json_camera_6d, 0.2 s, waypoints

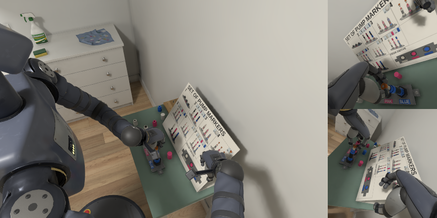R 160 231 772, 3 68 73, -8 -73 68, 45, tips 15 16 124, 23 77 125, 6 77 125, -10 40 66, -22 40 60. L -31 170 915, -1 63 78, -71 54 -45, 10, tips 15 -30 125, 24 -54 125, 7 -56 126, -10 -43 56, -22 -41 51. Camera 929, -3 -68 -73
{"right": {"position": [0.160, 0.231, 0.772], "rotation": [-0.996, 0.078, -0.033, -0.079, -0.730, 0.679], "gripper": 0.045, "thumb": [0.015, 0.016, 0.124], "index": [0.023, 0.077, 0.125], "middle": [0.006, 0.077, 0.125], "ring": [-0.010, 0.040, 0.066], "little": [-0.022, 0.040, 0.060]}, "left": {"position": [-0.031, 0.170, 0.915], "rotation": [0.701, 0.561, -0.440, -0.713, 0.541, -0.446], "gripper": 0.010, "thumb": [0.015, -0.030, 0.125], "index": [0.024, -0.054, 0.125], "middle": [0.007, -0.056, 0.126], "ring": [-0.010, -0.043, 0.056], "little": [-0.022, -0.041, 0.051]}}

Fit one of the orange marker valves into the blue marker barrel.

{"right": {"position": [0.160, 0.231, 0.772], "rotation": [-0.996, 0.078, -0.032, -0.079, -0.729, 0.680], "gripper": 0.045, "thumb": [0.015, 0.016, 0.124], "index": [0.024, 0.076, 0.125], "middle": [0.006, 0.077, 0.125], "ring": [-0.010, 0.040, 0.065], "little": [-0.021, 0.039, 0.059]}, "left": {"position": [-0.031, 0.176, 0.922], "rotation": [0.702, 0.560, -0.440, -0.712, 0.540, -0.448], "gripper": 0.000, "thumb": [0.014, -0.038, 0.123], "index": [0.023, -0.052, 0.124], "middle": [0.006, -0.050, 0.123], "ring": [-0.010, -0.043, 0.056], "little": [-0.022, -0.041, 0.051]}}
